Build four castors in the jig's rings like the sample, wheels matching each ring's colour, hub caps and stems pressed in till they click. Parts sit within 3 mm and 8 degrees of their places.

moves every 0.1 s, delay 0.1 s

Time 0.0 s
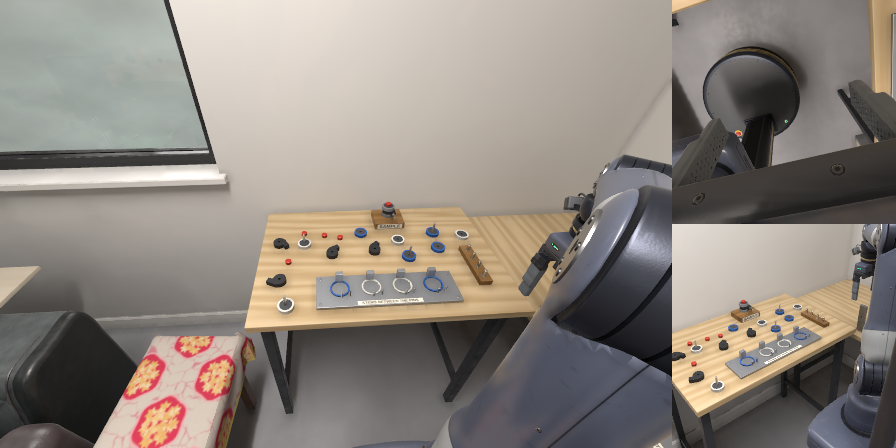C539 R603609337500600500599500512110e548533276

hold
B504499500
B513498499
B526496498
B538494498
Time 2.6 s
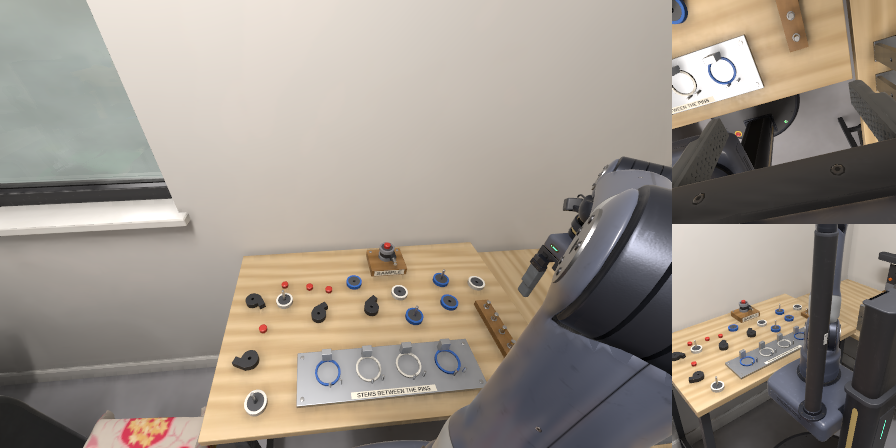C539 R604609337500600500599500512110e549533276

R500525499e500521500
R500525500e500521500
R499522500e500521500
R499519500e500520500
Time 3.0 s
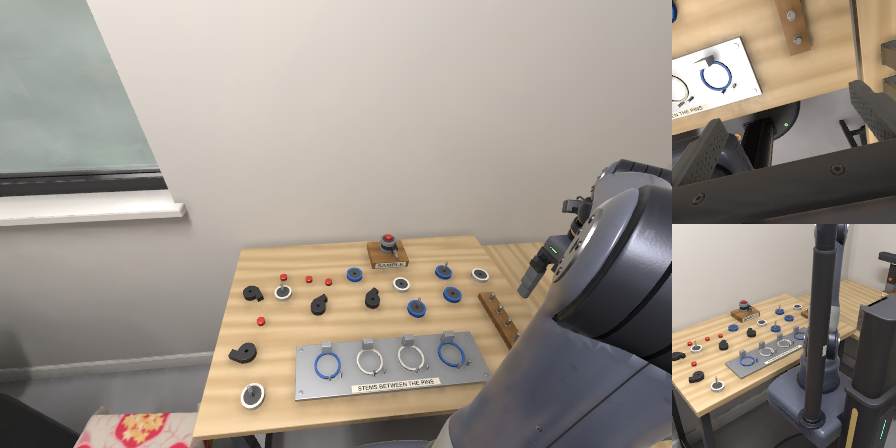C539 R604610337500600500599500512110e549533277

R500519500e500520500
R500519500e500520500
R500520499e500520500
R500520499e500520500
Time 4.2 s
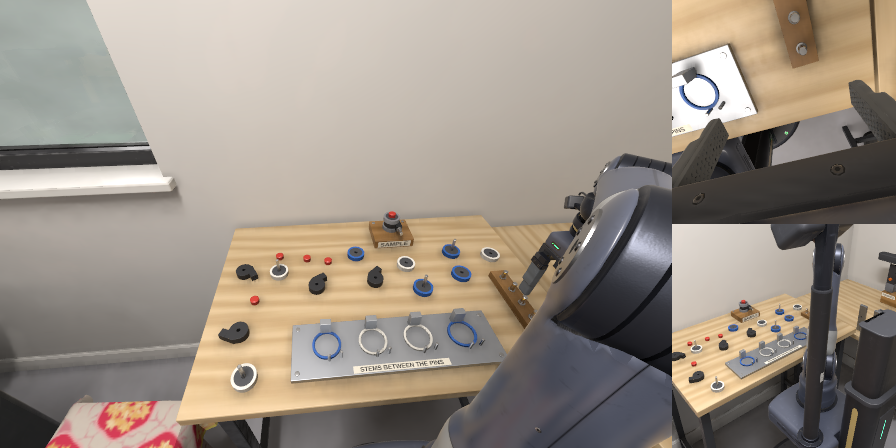C539 R603608337500600500599500512110e548533276

hold
R497503507500500500460
R494506516500500500460
R492509527500500500460
R489511535500500500460
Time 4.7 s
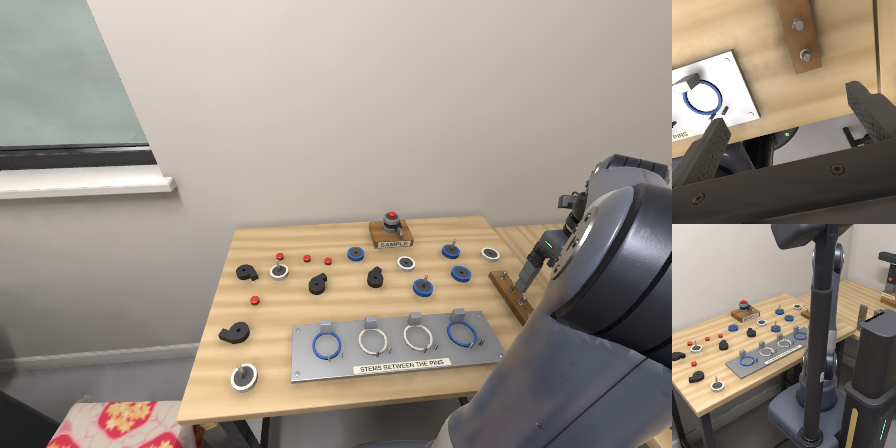C539 R602610341500600500599500512101e549533278

R487513542500500500460
R486514545500500500460
R485515546500500500460
R485515546501500500463
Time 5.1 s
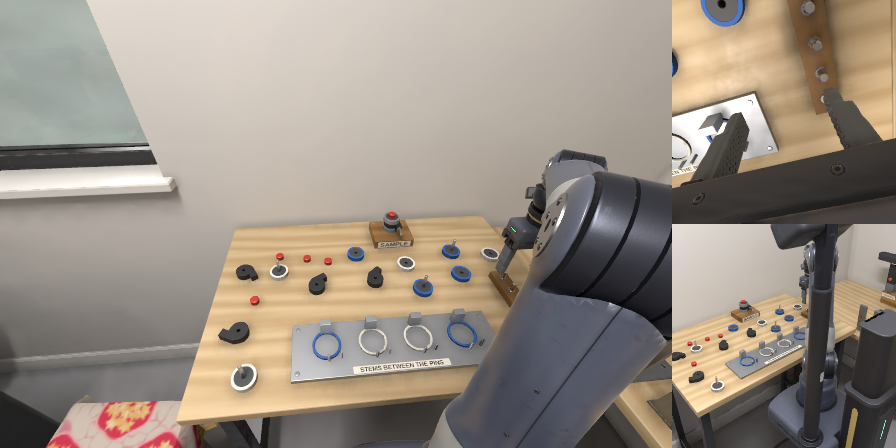C539 R597615358500600499599500511065e553537289

R486515546
R486514546
R485515545
R486514544
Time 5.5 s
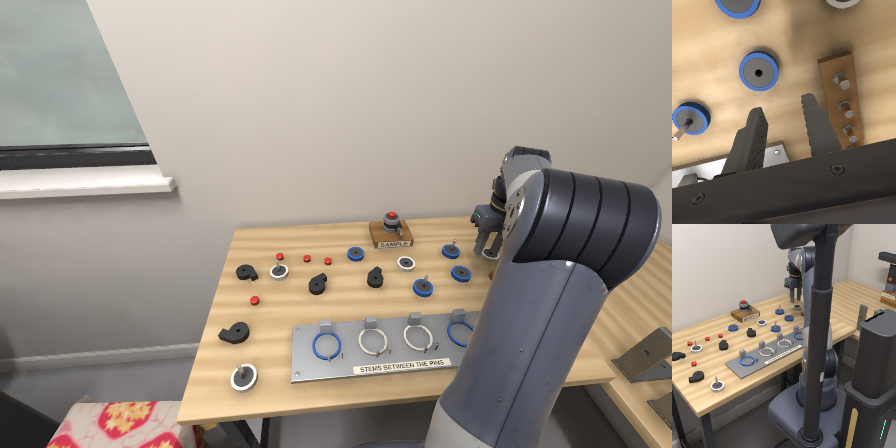C539 R590622378500600500599500512029e555544304

R487514541
R488513536
R492511525
R495509516
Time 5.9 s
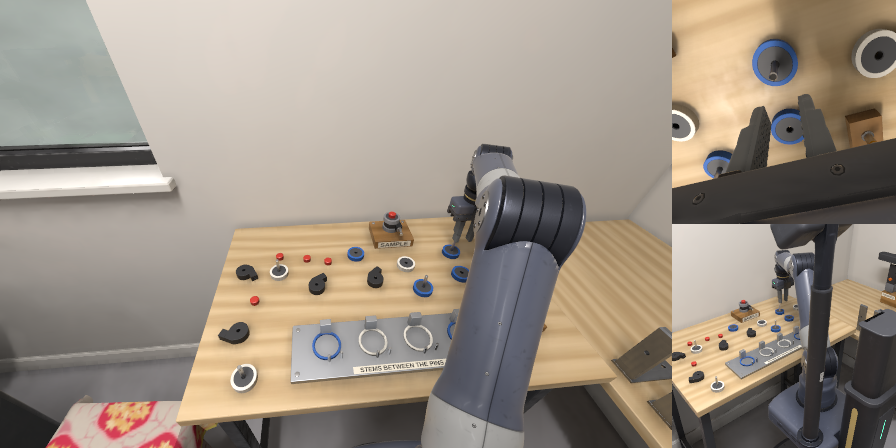C539 R584628396500600500599500512028e556553318

R497504507
hold
R501499499
hold
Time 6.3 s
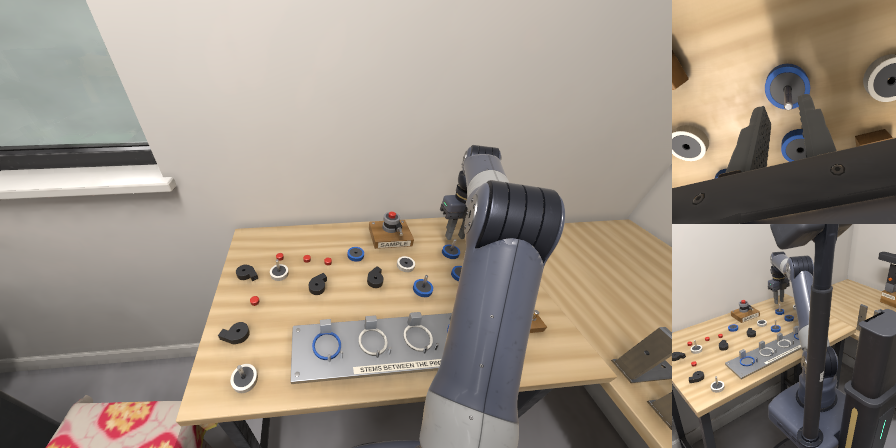C539 R582630401500600500599500511028e556557322

R500500499
R501504498500501500500
R503509498
R503514499
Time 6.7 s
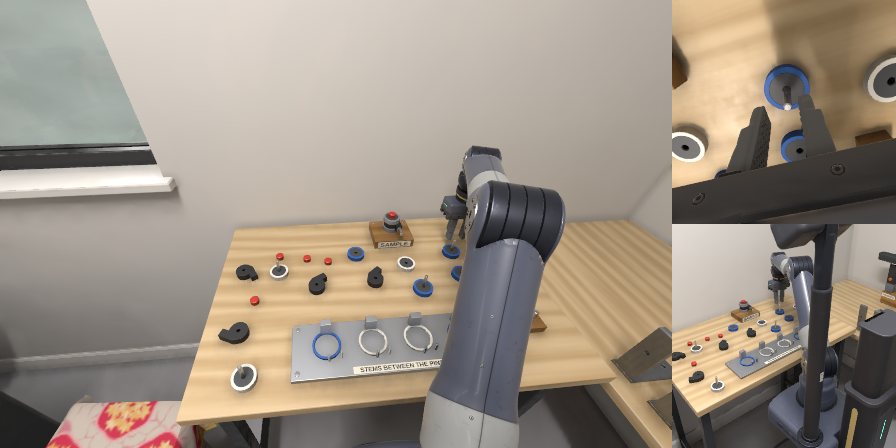C539 R582631401500600500599500511028e556557322

R501516499
R500515499
R500510499
R500505499
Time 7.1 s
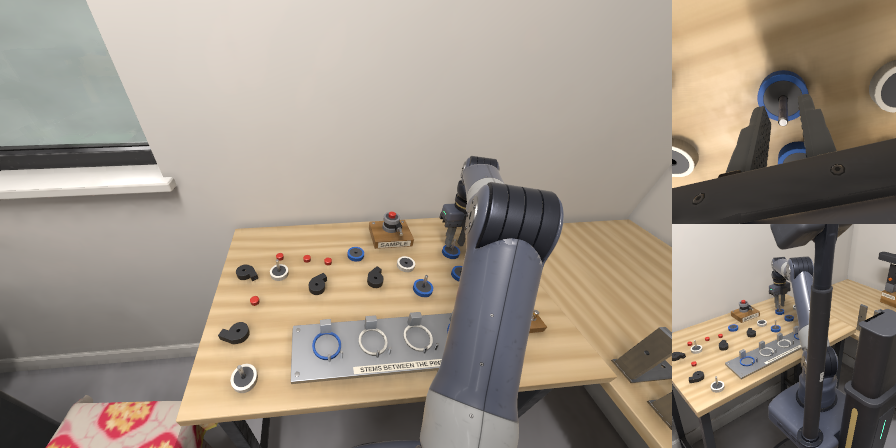C539 R583638401500600500599500511028e557558323

hold
hold
R500499499500500500472
hold
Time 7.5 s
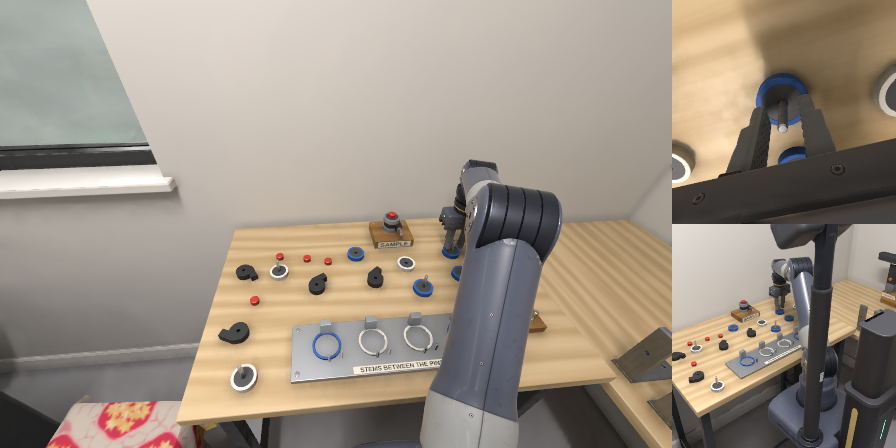C539 R583639401500600500599500511028e557558324

hold
hold
hold
hold
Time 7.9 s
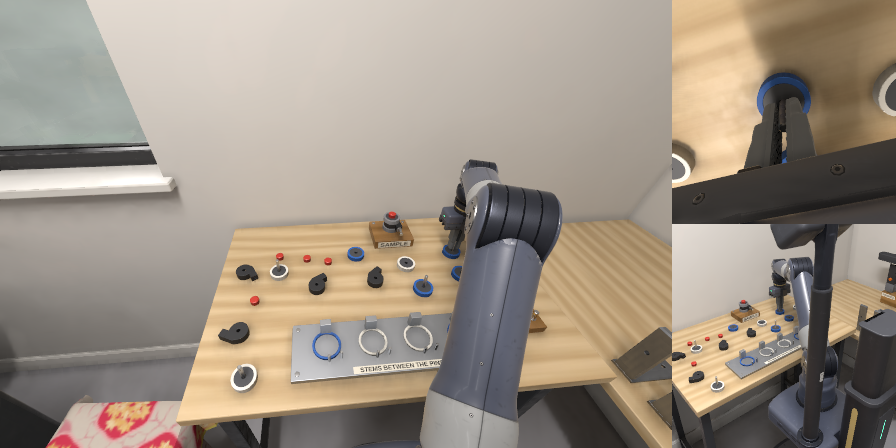C539 R583639400500600500599500511007e557558324

R499498499
R499490499
R500481498
R499472495
R497467488
